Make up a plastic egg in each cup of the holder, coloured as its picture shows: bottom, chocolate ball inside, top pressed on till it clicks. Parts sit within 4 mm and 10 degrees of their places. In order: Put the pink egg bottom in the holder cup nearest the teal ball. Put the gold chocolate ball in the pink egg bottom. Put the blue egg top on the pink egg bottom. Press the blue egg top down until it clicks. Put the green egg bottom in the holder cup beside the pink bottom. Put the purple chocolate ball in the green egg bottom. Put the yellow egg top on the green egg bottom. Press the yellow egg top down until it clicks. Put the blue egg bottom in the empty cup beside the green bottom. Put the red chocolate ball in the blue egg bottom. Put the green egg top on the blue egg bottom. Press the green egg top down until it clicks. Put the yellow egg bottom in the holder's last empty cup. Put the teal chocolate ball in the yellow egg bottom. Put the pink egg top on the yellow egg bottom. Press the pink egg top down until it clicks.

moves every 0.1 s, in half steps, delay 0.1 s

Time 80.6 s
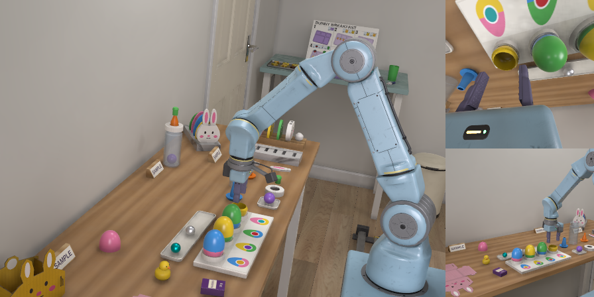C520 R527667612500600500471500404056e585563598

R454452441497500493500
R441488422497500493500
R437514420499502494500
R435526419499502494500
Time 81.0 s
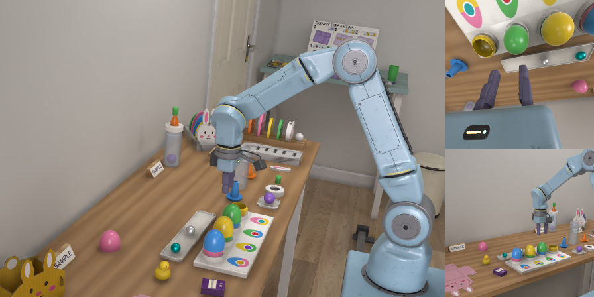C520 R517659599505600498471500404034e584563593

R436528417497500493500
R437530418497500493500
R437530420499502494500
R439528422499502496500
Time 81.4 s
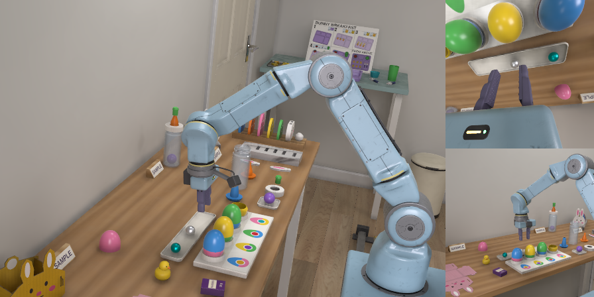C520 R502665581510599497470500405034e569571587

R439528422498500498500e441552475
R450530438498500498500e451548479
R467530458
R484524477
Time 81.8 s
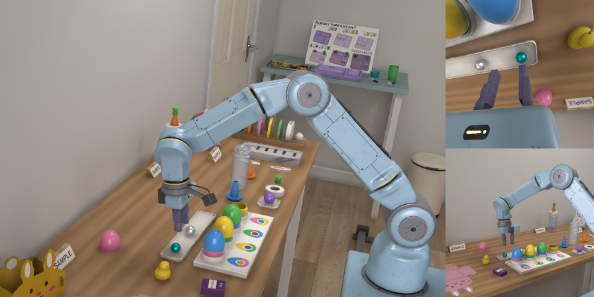C520 R491671566513599496469500405034e556582581

R493516493
R498506500
R500502500
hold
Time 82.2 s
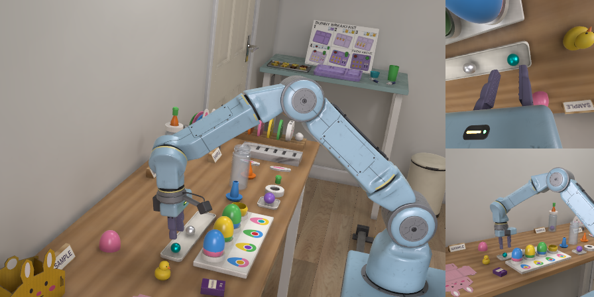C520 R489674564513599496469500405034e553585580

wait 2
R500516500
R500534500
R500544500
R500542502
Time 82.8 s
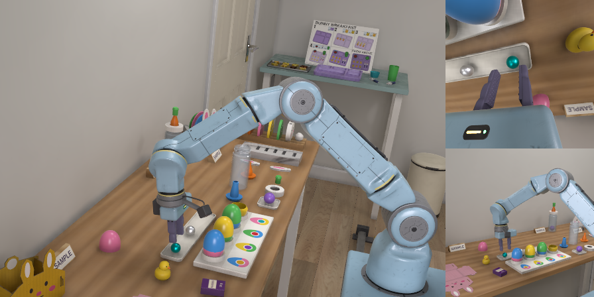C520 R489678564513599496469500405034e552587580

R501528504
R501514506
R501504504
hold
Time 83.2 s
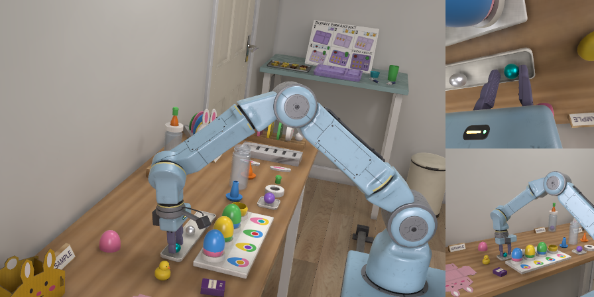C520 R489684564513599496469500405034e550589580

hold
R500498500500500500489
hold
hold
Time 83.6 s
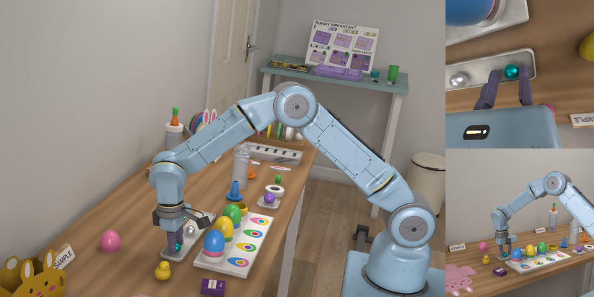C520 R489684565513599496469500405034e550589580

hold
hold
hold
R500482500
R504460503
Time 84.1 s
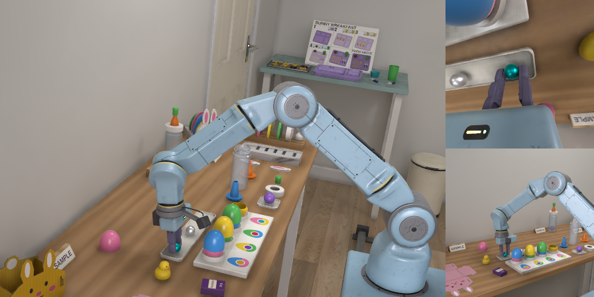C520 R489684565513599496469500405024e550589580

R515440519
R529436540500500502500
R544446561501498504500
R554464573501498504500
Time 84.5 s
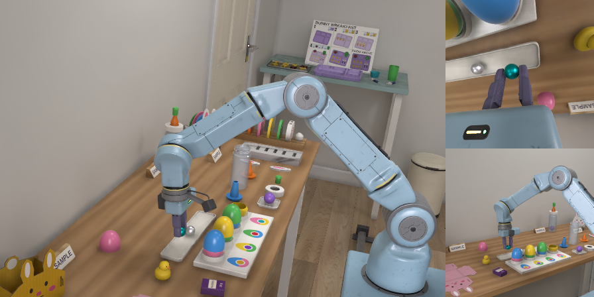C520 R493673569512599496469500405024e557582582

R559476582501500504500
R559482582503500507500
R559484582503498507500
R559484580503498507500
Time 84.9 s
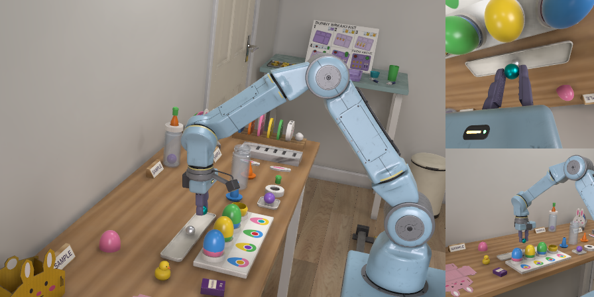C520 R507666588507600498470500405024e573569591

R559484582
R561484582501500504500
R559492580501500506500
R556502575501498504500
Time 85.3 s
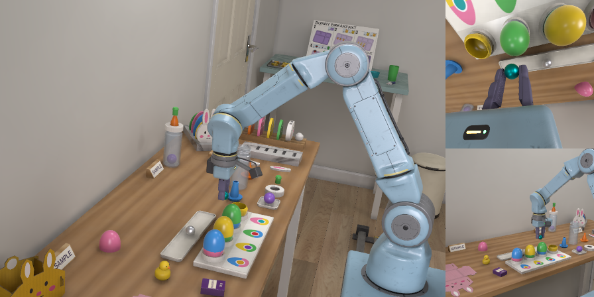C520 R520663606502600499471500404024e585563596

R541518556502498502500
R522530534502500502500
R510528514
R503518505
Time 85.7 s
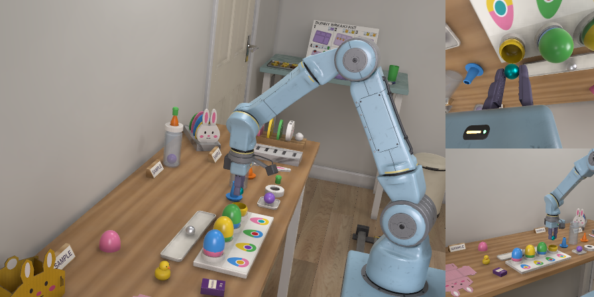C520 R527667617500600500472500404024e587563600

R500508500
hold
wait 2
R500500500
hold
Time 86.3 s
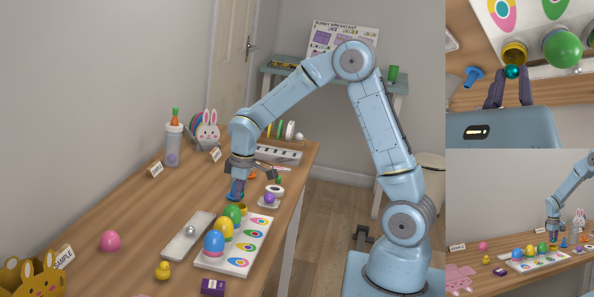C520 R528669617500600500471500404024e586563600

hold
R501518494
R500534490
R499532494
R500518498500500500506
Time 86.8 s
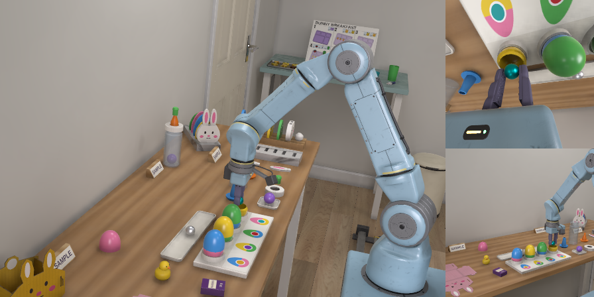C520 R528674615500600500471500404024e583565601

R500508498
hold
R500500500
hold
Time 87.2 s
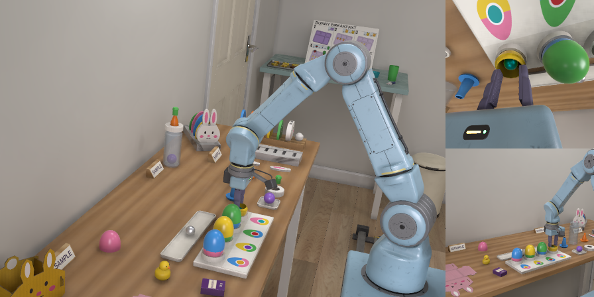C520 R528675615500600500471500404030e583566601

hold
R498480500500498500500
R491462494500496500535
R469454478500494500500
R446458460500490502500
